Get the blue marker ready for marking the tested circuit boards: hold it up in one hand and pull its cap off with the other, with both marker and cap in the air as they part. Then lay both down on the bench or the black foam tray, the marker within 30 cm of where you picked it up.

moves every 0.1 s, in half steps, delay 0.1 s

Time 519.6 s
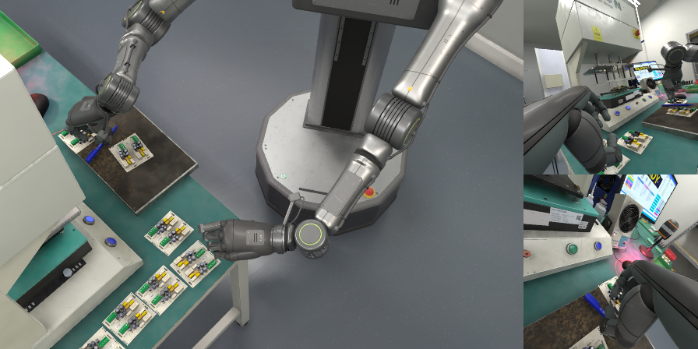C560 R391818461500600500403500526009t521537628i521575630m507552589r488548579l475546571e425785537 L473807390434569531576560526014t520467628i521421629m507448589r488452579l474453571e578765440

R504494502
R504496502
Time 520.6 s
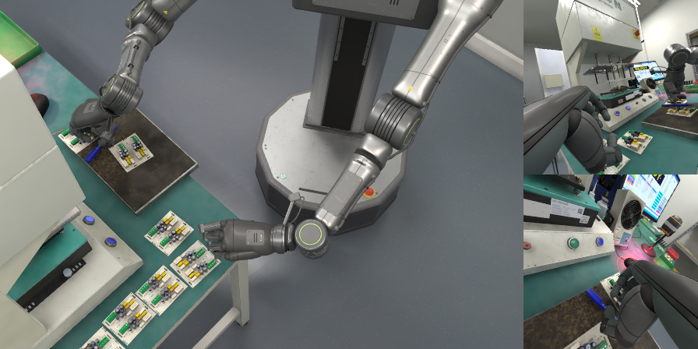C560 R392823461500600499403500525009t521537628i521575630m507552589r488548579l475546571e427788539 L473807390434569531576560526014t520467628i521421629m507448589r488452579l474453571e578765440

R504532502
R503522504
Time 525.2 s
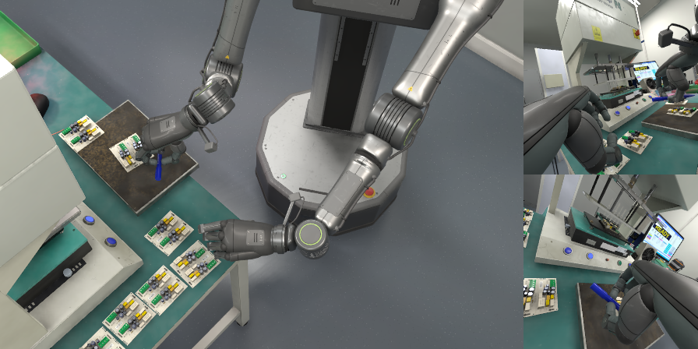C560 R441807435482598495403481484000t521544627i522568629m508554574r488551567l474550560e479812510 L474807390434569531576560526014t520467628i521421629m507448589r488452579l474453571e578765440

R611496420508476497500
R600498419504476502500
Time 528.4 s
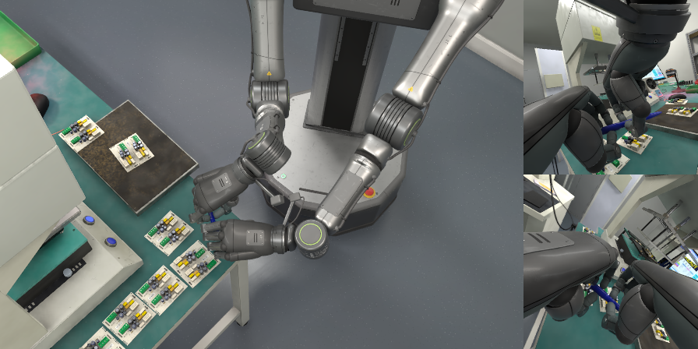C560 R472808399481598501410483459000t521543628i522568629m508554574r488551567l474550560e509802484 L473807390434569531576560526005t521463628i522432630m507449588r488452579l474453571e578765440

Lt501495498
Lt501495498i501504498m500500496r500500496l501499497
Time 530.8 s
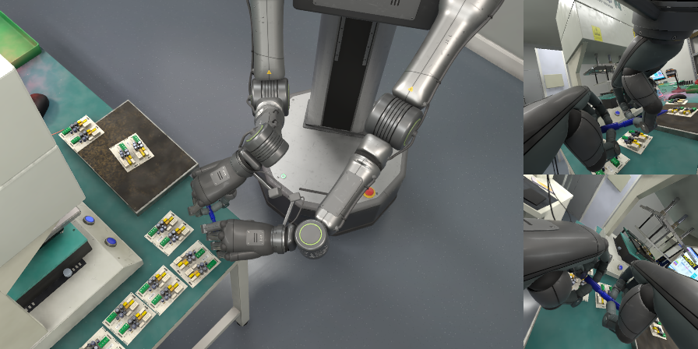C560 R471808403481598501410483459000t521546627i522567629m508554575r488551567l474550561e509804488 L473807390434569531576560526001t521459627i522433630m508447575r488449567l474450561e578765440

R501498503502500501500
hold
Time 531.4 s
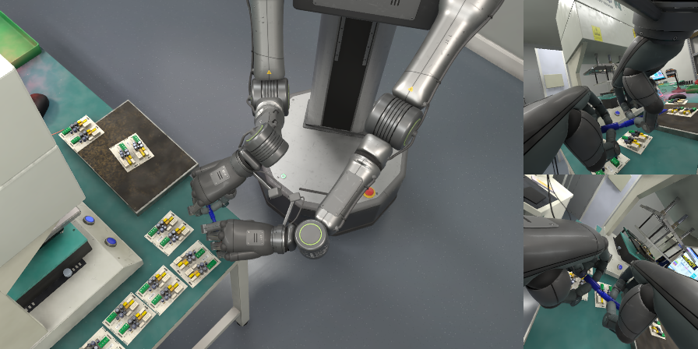C560 R471808404481598502410483459000t521546627i522567629m508554575r488551567l474550561e509804487 L473807390434569531576560526001t521459627i522433630m508447575r488449567l474450561e578765440

R480498546498502499500t502511495i502489494 Lt501488495i502512494
R465496561498504499500t502509496i502491495 Lt501490496i501510495
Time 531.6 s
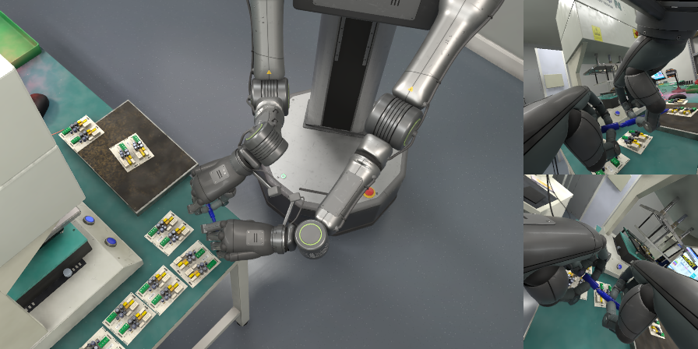C560 R470808405481598502410483459000t521545627i522567629m508554575r488551567l474550560e509804489 L473807390434569531576560526001t521459627i522433630m508447575r488449567l474450561e578765440

R443496568498514495500t502507497i501492496 L510496511500500496500t501492496i501509495
R424498572497524492500t502506497i501493497 L519498516502500490500t502492497i502508496
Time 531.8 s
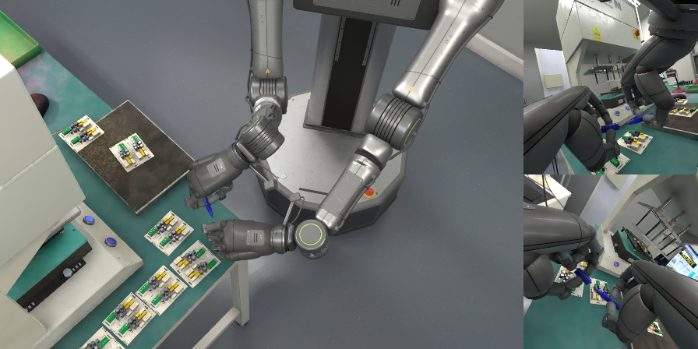C560 R468808410481598501410483460000t521545628i522567629m508554574r488552566l474550560e507806492 L473807390434569531576560526002t520459628i522433630m508447575r488449566l473450560e578765440

R406498568494530493500i501494497l501500501 L529502523503500484500t501493497i501507496
R397500562491530496500t501506497i501495497m500500501 L537510524506500478500t501493497
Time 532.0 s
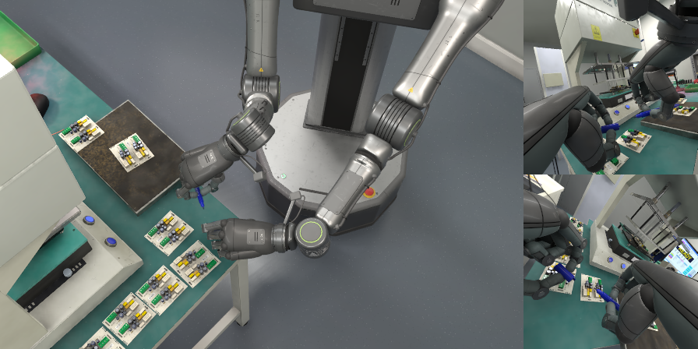C560 R462808416484599501407485465000t521544628i522567629m508554574r488552566l474550560e501808495 L474807391436570531577558526002t520460628i522433630m508447575r488449566l473450560e579768442

R399502554487528498500t501505497 L538524527507500472500t501494498i501506497
R403508547487524500500t501505498i501495498 L537536524507500468500
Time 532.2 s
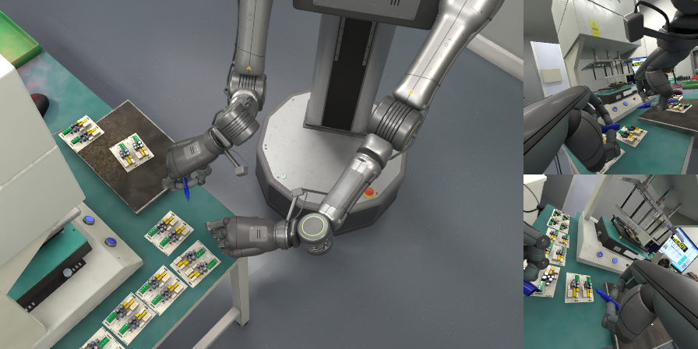C560 R451808422486599500404486476000t521544628i522567629m508554574r488552566l474550560e486809500 L478809393442574533581552527002t521460628i522433630m508447575r488449566l473450560e582776447

R412518540487522498500i501496498 L530544521507500468500
R422530534489522495500 L524548516506500469500i501505497
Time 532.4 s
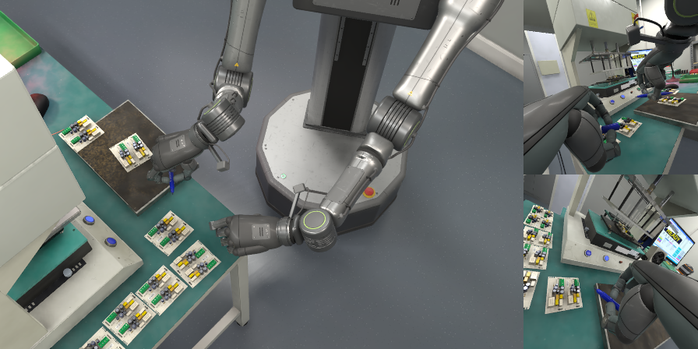C560 R445809425486599497403485482000t521544628i522567629m508554575r488552566l474550560e482809502 L481812395447578534585545528003t521460628i522433630m508447575r488449566l473450560e582777448

R436542527494522490500 L517548510507500472500
R450548521494520488500 L512548508506500474500t501495497
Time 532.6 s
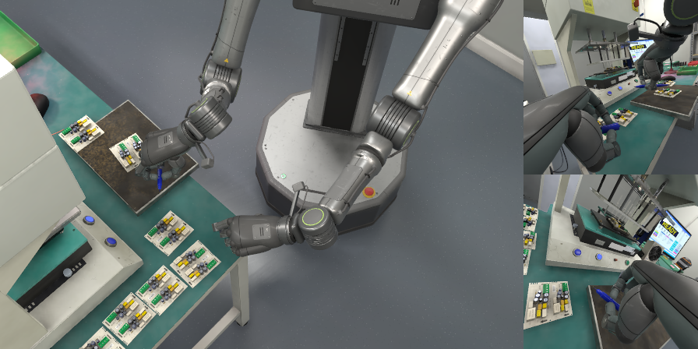C560 R437811428487599495402486489000t521544628i522567629m508554575r488552566l474550560e474808506 L483816396455582535588537529003t521460628i522433630m508447575r488449566l473450560e582778448

R465550514499518488500 L508542506505500476500
R477548511502516487500 L506540505504500478500t501495498
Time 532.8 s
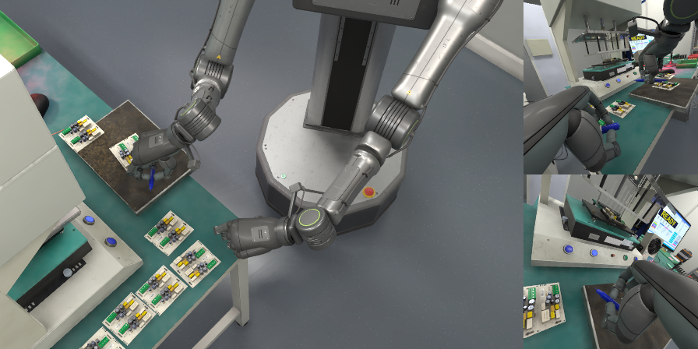C560 R433815430490599494401489495000t521544628i522568629m508554575r488552566l474550560e468808509 L484821397461584537591529529003t521460628i522433630m508447575r488449566l473450560e581776448

R486544507503514488500 L506538505501500483500
R491538505505512489500 L505538504501500489500
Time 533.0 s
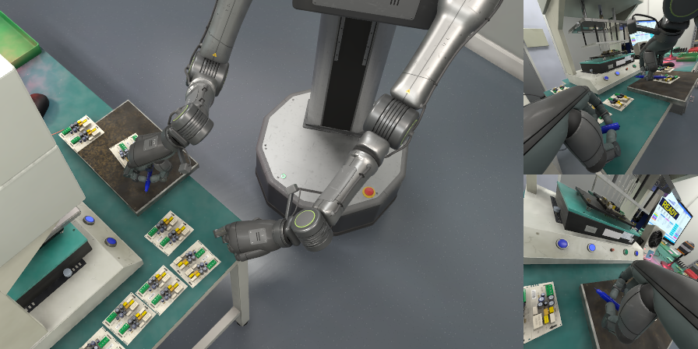C560 R430820431493600494400493500000t521544628i522568629m508554575r488552566l474550560e465807511 L485825397467586538593522530003t521460628i522433630m508447575r488449566l473450560e579774447

R495532502506508492500 L505536504
R497526501507506494500 L503528504
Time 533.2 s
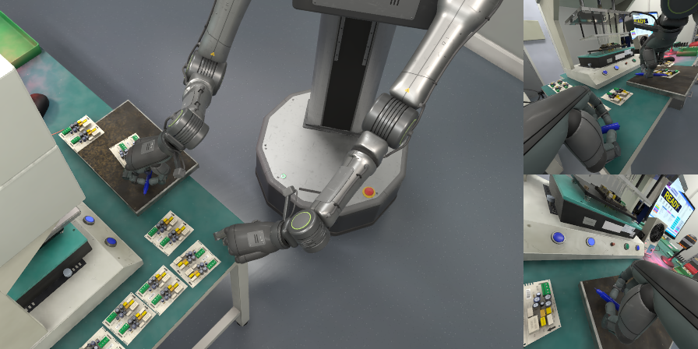C560 R429824431496600496400497504000t521544628i522568629m508554575r488552566l474550560e464807511 L485828397471587539594518530003t521460628i522433630m508447575r488449566l473450560e578771445

R499522502506504496500 L505522503
R502516501 L505514504
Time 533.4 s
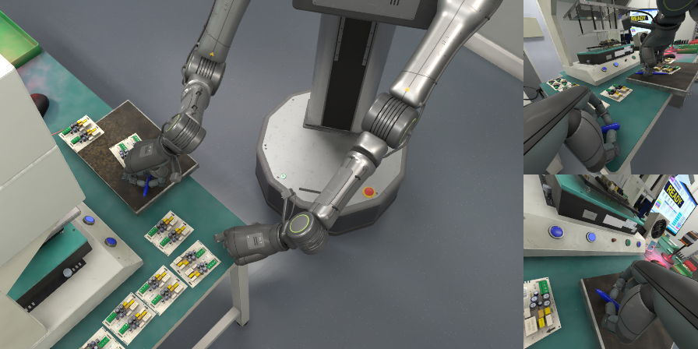C560 R429827431499600499400499506000t521544628i522568629m508554575r488552566l474550560e464806510 L485832397471587539594518530003t521460628i522433630m508447575r488449566l473450560e577768444

R502508501503502499500 L505506503
hold
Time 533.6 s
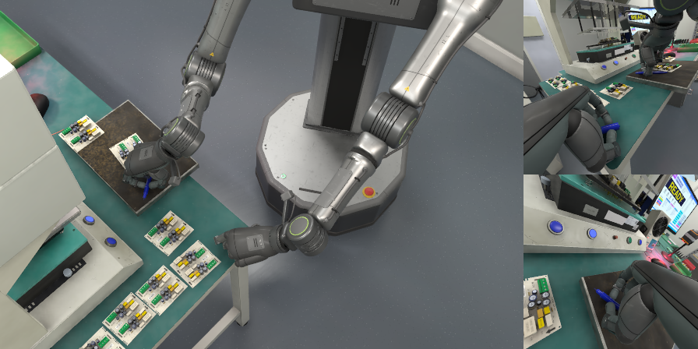C560 R429828431499600500400499507000t521544628i522568629m508554575r488552566l474550560e464806510 L485833397471587539594518530003t521460628i522433630m508447575r488449566l473450560e577768443

L505500504
hold
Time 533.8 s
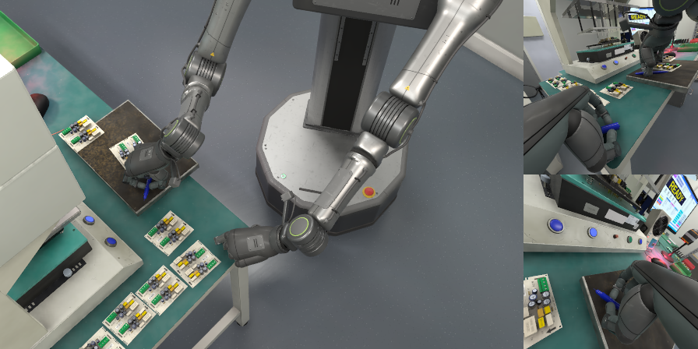C560 R429829431499600500400499507000t521544628i522568629m508554575r488552566l474550560e464806509 L485833397471588539594518530003t522460628i522433630m508447575r488449566l473450560e577767443

hold
L504500506
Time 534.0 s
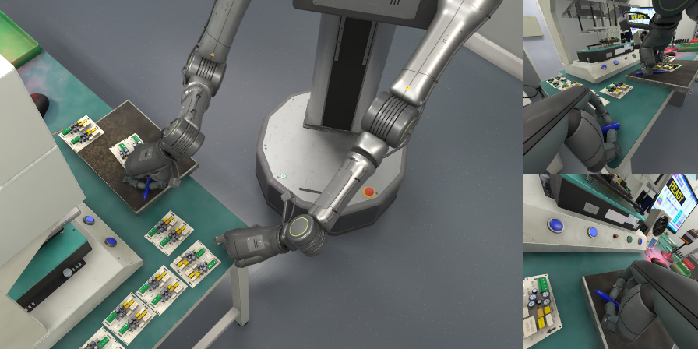C560 R429829431499600500400499508000t521544628i522568629m508554575r488552566l474550560e464806509 L485833397471588539594518530003t522460627i522433630m508447575r488449566l473450560e577766443

hold
hold
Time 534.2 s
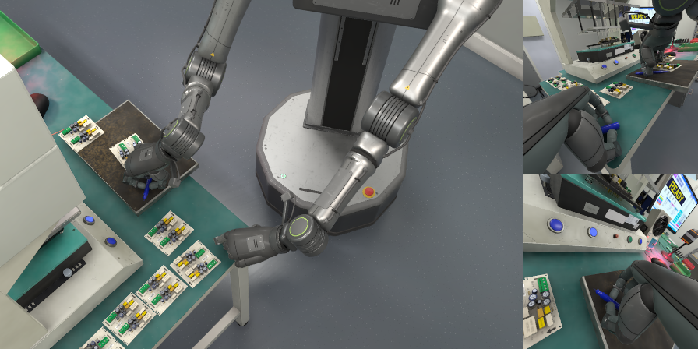C560 R429829431499600500400499507000t521544628i522568629m508554575r488552566l474550560e464806509 L485833397471588539594518530003t522460627i522433630m508447575r488449566l473450560e577766443

R502500501
hold
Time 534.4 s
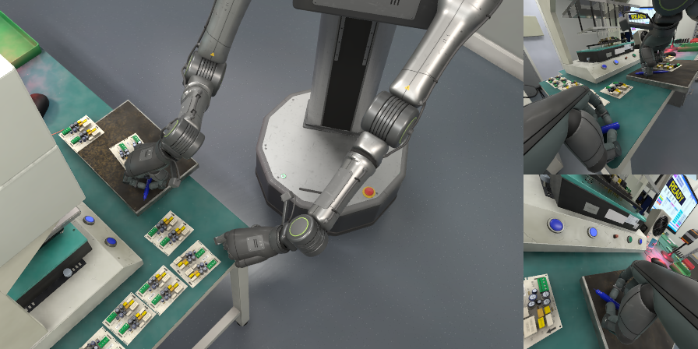C560 R429829431499600500400499507000t521544628i522568629m508554575r488552566l474550560e464806509 L485833397471588539594517530003t522460627i522433630m508447575r488449566l473450560e577766443

hold
Rt501502499i500498499 Lt499498500i500503499
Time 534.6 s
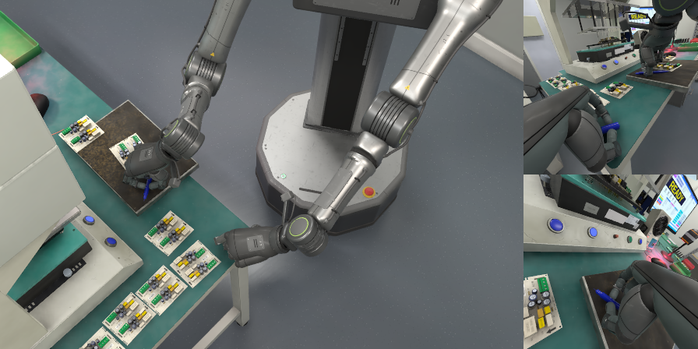C560 R429829431499600500400499507000t521544628i522568629m508554575r488552566l474550560e464806509 L485833397471588539594517530003t522460627i522433630m508447575r488449566l473450560e577766443

Rt500500501i500499500 Lt501500500i500501500
Rt500499500i500501500 Lt500501500i500499500
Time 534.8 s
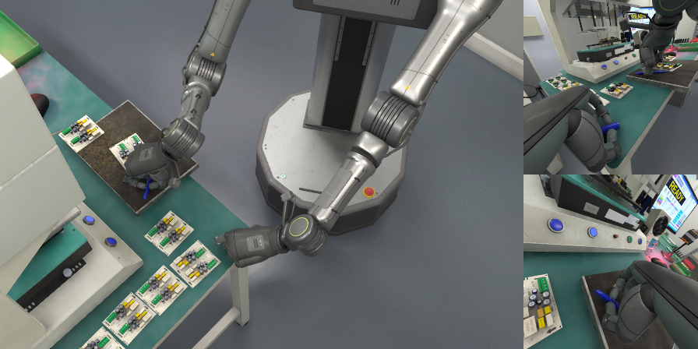C560 R429829431499600500400499507000t521544628i522568629m508554575r488552566l474550560e464806509 L485833397471588539594517530003t522460627i522432630m508447575r488449566l473450560e577766443

Rt500499500 Lt500501500
Rt500498500i500501500 Lt500502500i500499499
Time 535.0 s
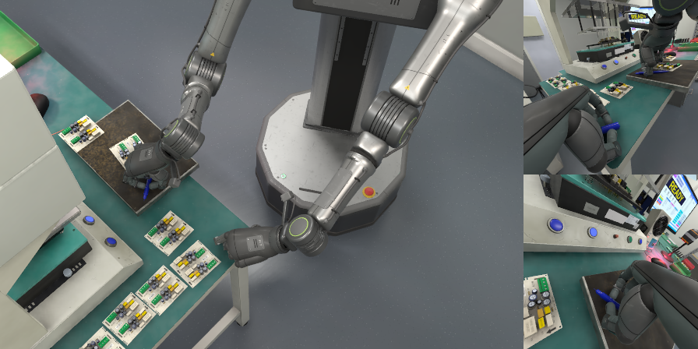C560 R429829431499600500400499507000t521543628i522568629m508554575r488552566l474550560e464806509 L485833397471588539594517530004t522460627i522431631m508447575r488449566l473450560e577766442

R501500503i500501500
Rt500494500i499506500m500500501r500500501 Lt499507501i499495499m500500501r500500501l500500501
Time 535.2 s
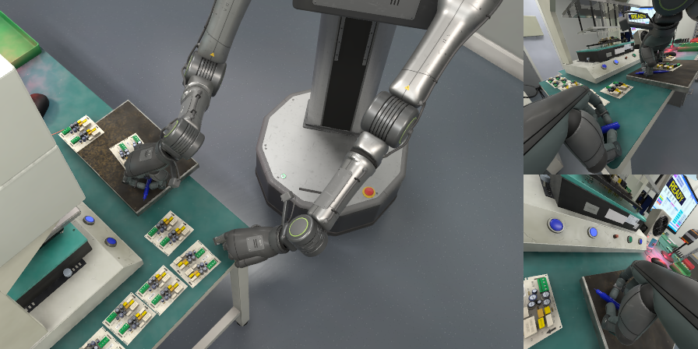C560 R429829431499600500400499507001t521543628i522569629m508554575r488552566l474550560e464806509 L485834397471588539594517530004t522461627i522431630m508447575r488449566l473450560e577766442

Rt501493500i499507500m500499506r500500504l500499502 Lt499511502i499489499m500501506r500501502l500501502
Rt500493501i498507501m500498509r500497507l501497506 Lt498512502i499491499m500502509r500503507l501502506
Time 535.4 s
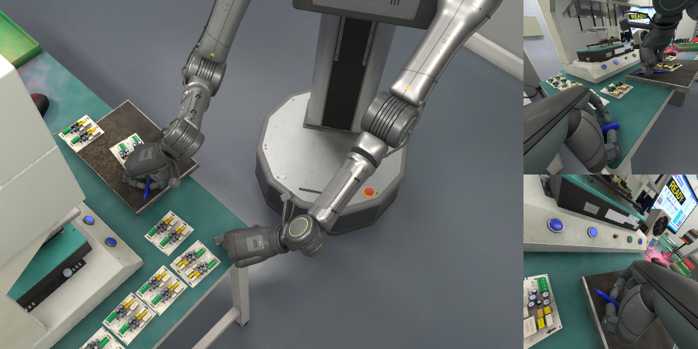C560 R429829431499600500400499507003t521541628i522570629m508554575r488552567l474550561e464806510 L485834397471588539594517530006t522462626i521429630m508447575r488449567l473450560e577766443

Rt500495501i499505501m500498509r500497508l500498504 Lt497510502i500496500m500502509r500502505l501502507
R502494501497498501500m500500507l501498506 L506494505t496507502m500500507r500503505l501501505
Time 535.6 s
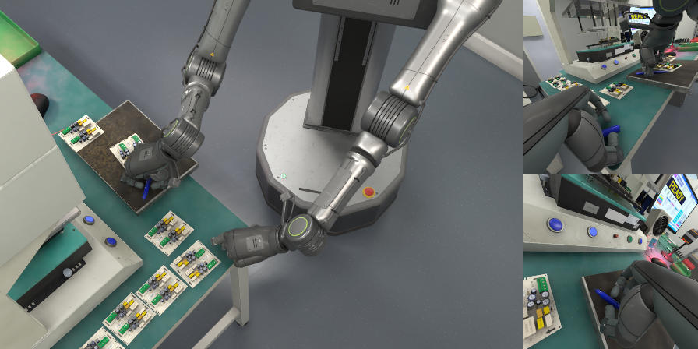C560 R428829431499600500400499507009t521537627i521575628m508552580r488551570l474548563e464806510 L485833397472588539594517530015t522468627i521421629m508448580r488450569l473452563e576766442

R504484502495496502500t500501500i500500501r500499505l501499505 L508484506t496506502r500502504l500500503
R503466504493494506500t500500501i500501502r500500502 L511464505t495513501i499493500m500499503l501500502
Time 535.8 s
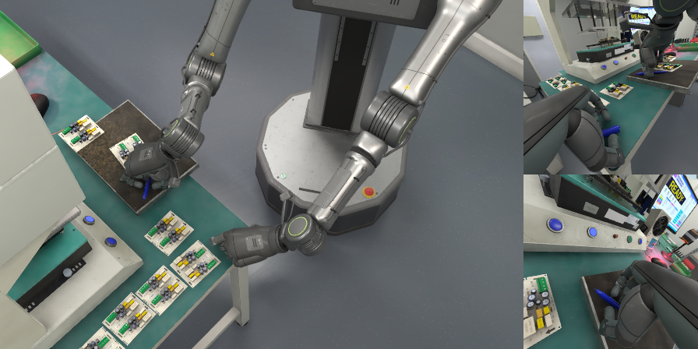C560 R429829431499600500400499507012t521535628i521577629m508551586r488549575l474547566e464806510 L485833397472588539594517530018t522470627i521421629m508449586r488452573l474453567e576766443

R504446506490492511500t499493505i499506505m500500501r500500502l500500502 L513442506t494516504i498490500r500500503l501500502
R502428510488490516500t497485508i498514508m500500501l500500501 L517420506t498510510i497488506
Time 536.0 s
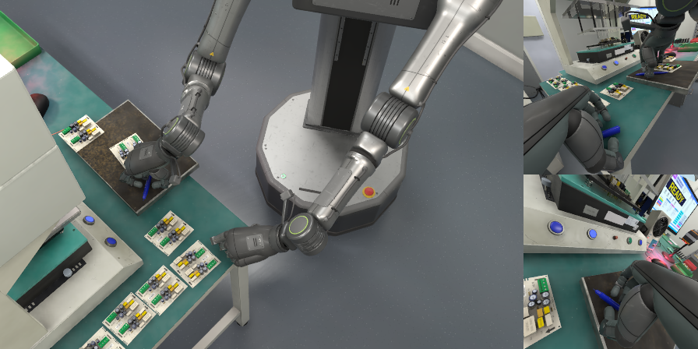C560 R429827431498600498400499506011t521535628i521577630m508552587r488548577l475546570e464807511 L485831397472588539594517530025t518476629i521419629m508448587r488453576l474453569e578770444

R500414518485488522500t495484508i497516508r500499501 L526406506t500502511i498493508r500499502l500501501
R497408525484488524500t496489505 L538404505t502497506i499494508l500501501
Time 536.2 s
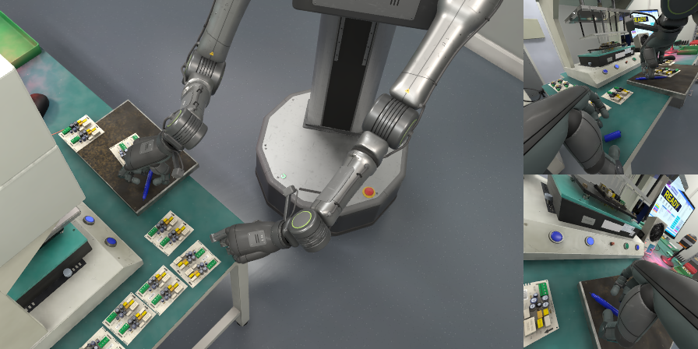C560 R429822432494600495400495503022t520528633i520584635m508552588r488548578l475546570e464807512 L486825397471588538594518530039t515486633i519411631m507448588r488453577l475453570e579774447

R494410535484490524500 L552410503t500497501
R491424538486490520500i500501500 L556426502t499498499
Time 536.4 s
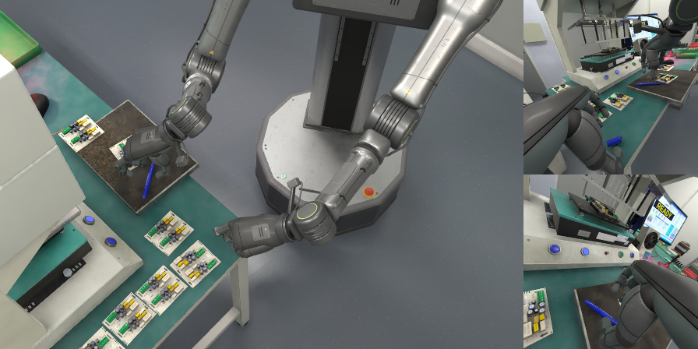C560 R428814433488599489401488500037t516519637i518594639m508552588r488548579l475546571e463807514 L489817397471588538594518530040t517485640i518407638m507448588r488453578l474453570e581777449

R491442538490492515500 L553446501t501500498
R493464530493494510500t502500500 L539466501
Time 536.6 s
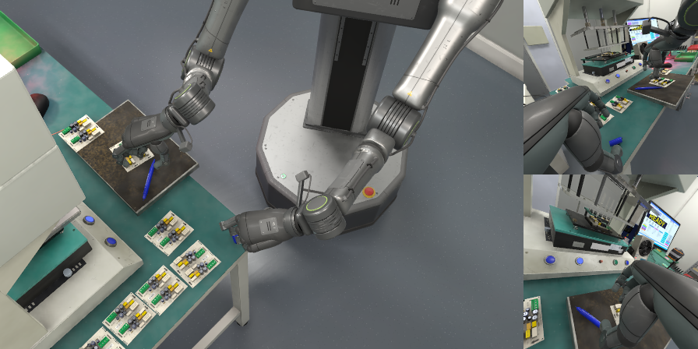C560 R427807436482597485402482497039t516517638i518595640m508552588r488548579l475546571e462808517 L493810397471588538594518530039t516483639i518405639m507448588r488452578l474454571e583780450

hold
R499492506 L510492502
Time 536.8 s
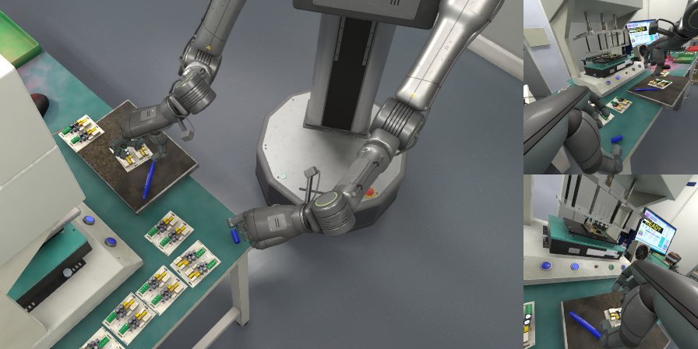C560 R426803439479596482403478496039t516517638i518595639m508552588r488548579l475546571e460808520 L497807397471588538594518530039t517483638i518405639m507448588r488452578l474454571e585781450

hold
hold
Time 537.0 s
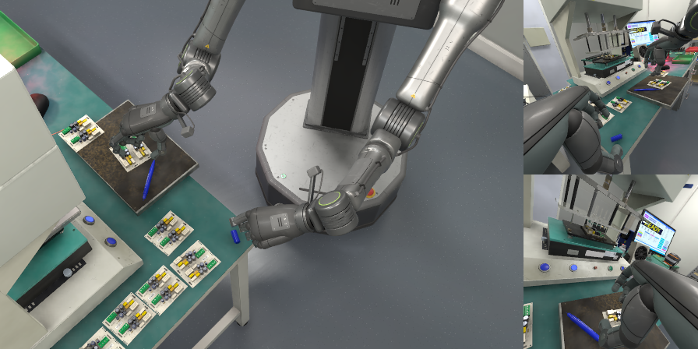C560 R425802440479596481403477495039t517517638i518595639m508552588r488548579l475546571e459808520 L498806397471588539594518530039t518483637i518405639m507448588r488452578l474454571e586781449

hold
hold
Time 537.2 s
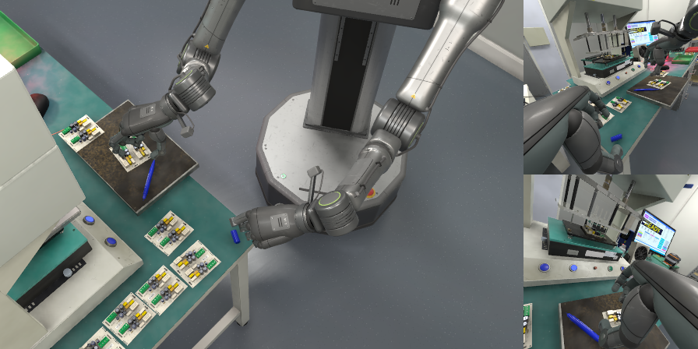C560 R425802439479596481403477495039t518517638i518595639m508552588r488548579l475546571e459808520 L498806397471588539594518530039t518483637i518405639m507448588r488452578l474454571e586781449

hold
hold
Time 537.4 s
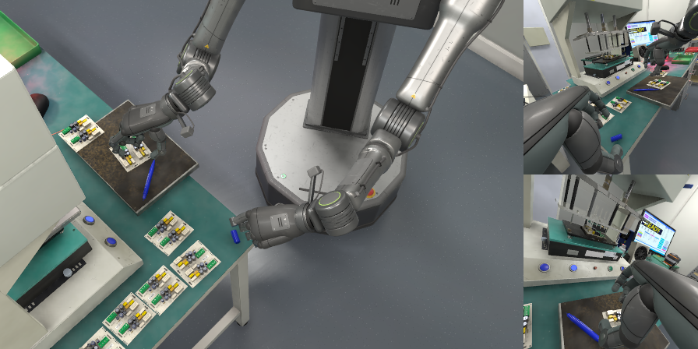C560 R425802440478596481403477495039t518517638i518595639m508552588r488548579l475546571e459808520 L498806397471588539594518530039t518483637i518405639m507448588r488452578l474454571e586781449

L504496502
hold
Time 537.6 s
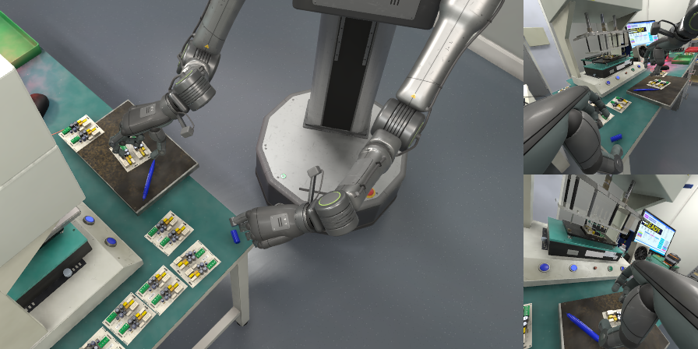C560 R425802440478596481403477495039t518517638i518595639m508552588r488548579l475546571e459808520 L498806397471588539594518530039t518483637i518405639m507448588r488452578l474454571e586781449

hold
hold
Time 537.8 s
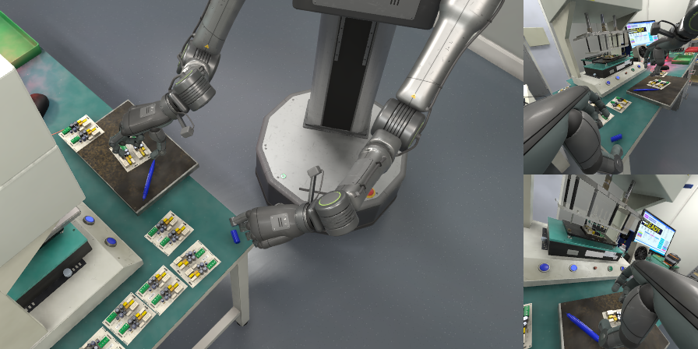C560 R425802440478596481403477495039t518517638i518595639m508552588r488548579l475546571e459808520 L498806397471588539594518530039t518483637i518405639m507448588r488452578l474454571e586781449

hold
hold
